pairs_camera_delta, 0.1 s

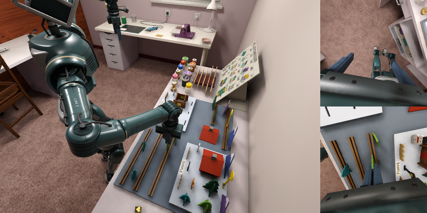R 39 163 734, 0 71 70, 95 23 -23, 3. L -282 -478 1037, 0 70 71, 41 65 -64, 110. Base. Camera 1601, 0 -71 -71

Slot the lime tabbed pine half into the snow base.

R: position x=+12 y=-39 z=+36 rotation rx=+0.4 ry=+0.5 rz=+0.2 grip=-3 | L: position x=+0 y=+0 z=+0 | base forward=+0 left=+0 turn_left=+0.0
